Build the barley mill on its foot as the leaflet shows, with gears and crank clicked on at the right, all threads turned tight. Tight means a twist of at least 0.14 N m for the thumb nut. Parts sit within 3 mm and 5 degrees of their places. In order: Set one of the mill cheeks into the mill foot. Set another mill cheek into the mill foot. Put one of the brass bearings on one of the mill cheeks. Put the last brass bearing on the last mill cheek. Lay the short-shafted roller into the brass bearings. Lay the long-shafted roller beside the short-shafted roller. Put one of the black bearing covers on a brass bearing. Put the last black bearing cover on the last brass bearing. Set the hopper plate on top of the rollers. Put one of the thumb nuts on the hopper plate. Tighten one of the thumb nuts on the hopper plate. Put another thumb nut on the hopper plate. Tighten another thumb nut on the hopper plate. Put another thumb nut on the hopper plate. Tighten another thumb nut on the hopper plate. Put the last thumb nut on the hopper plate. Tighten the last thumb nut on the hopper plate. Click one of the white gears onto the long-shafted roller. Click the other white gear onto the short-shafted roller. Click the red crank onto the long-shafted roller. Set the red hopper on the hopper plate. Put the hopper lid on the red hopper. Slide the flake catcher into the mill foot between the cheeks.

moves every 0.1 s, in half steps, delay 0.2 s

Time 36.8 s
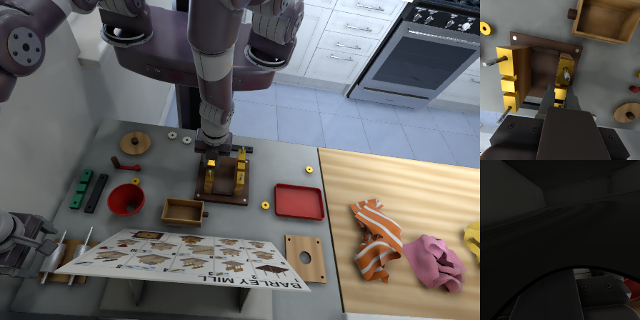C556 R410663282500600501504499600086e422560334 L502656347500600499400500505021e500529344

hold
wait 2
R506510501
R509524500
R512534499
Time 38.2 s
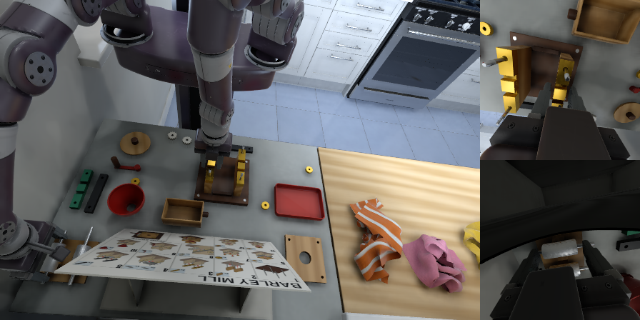C556 R412672282500600501504499600086e423568332 L502656347500600499400500505035e500529344

R501498503500500500460
R501496503500500500490
R501496503500500500490
R501496503500500500490
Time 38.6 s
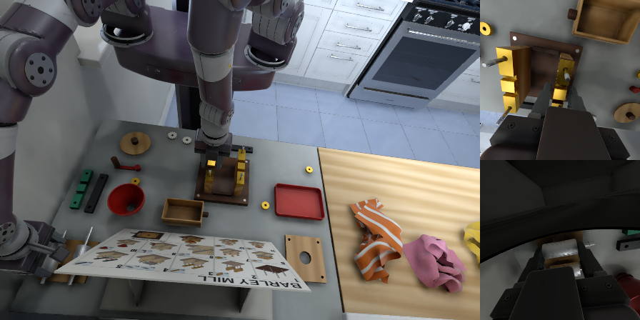C556 R412672282500600501504499600065e423569332 L502656347500600499400500505035e500529344

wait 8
R506472505500496500500 L501476503500502500500
R512448511500490500500 L506452501500504500500
R535432529500480500500 L524434488500510500500
R560432550500470500500 L546430476500516500500
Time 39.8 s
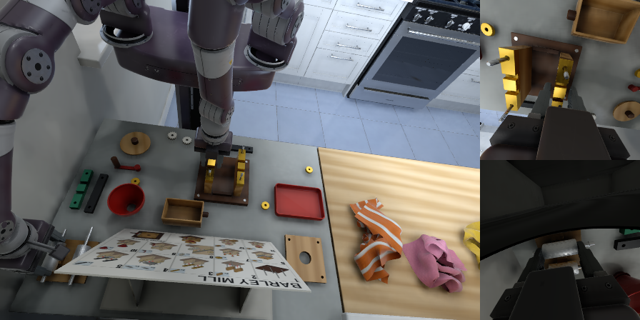C556 R412669282500600501502499600065e423567333 L502653347500600499400500506035e500528345

R573434559500464500500 L566440462500518500500
R577438564502462501500 L580454453500518500500
R579444565503460499500 L585466447500520500500
R580446563503460499500 L586470445500520500500
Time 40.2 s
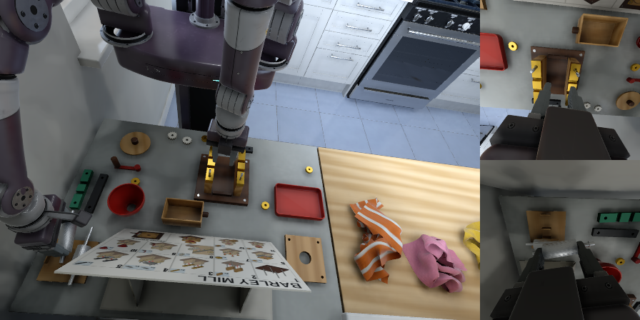C556 R424656292500600500480500598065e429548336 L512640341500600499401500517035e513515350

R582448564501462498500 L587470443500520500500
R584452565500462500500 L588470446500520500500
R586458564502462501500 L587472448501518498500
R589460563503460499500 L585472447499518497500
